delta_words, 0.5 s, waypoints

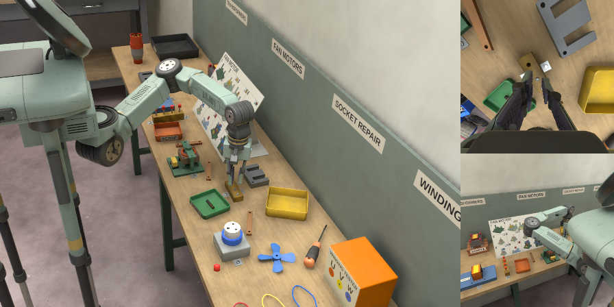R 50 969 1227, -1 100 0, 99 1 -17, 16. Base. Camera 1037, 2 58 82, 100 -3 0

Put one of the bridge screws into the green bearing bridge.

R down 30 tipaway 0 B500500500
